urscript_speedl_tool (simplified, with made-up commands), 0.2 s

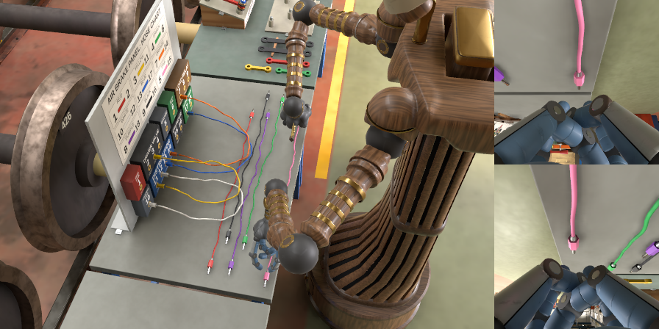R 159 1652 1634, 12 82 56, -57 -41 71, 0, tips 0 28 136, -29 2 100, 0 27 178, -27 0 179. L 2 1650 906, -14 82 -55, 82 41 40, 0, tips 0 -28 135, -29 -2 100, 0 -28 179, -27 0 179. Base. Camera 1705, -3 77 64, 100 4 0

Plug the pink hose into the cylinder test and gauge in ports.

right: speedl(in_tool([-0.011, -0.033, 0.030, 0.04, 0.00, 0.06]), a=5)
right: rq_move(255)
right: set_thumb([0.000, 0.000, 0.000])
right: set_index([0.000, 0.000, 0.000])
right: set_middle([0.000, 0.000, 0.000])
right: set_ring([0.000, 0.000, 0.000])
left: speedl(in_tool([-0.014, 0.018, 0.053, -0.05, -0.05, -0.10]), a=5)
left: rq_move(255)
left: set_thumb([0.000, 0.000, 0.000])
left: set_index([0.000, 0.000, 0.000])
left: set_middle([0.000, 0.000, 0.000])
left: set_ring([0.000, 0.000, 0.000])
set_base([0.000, 0.000, 0.00])
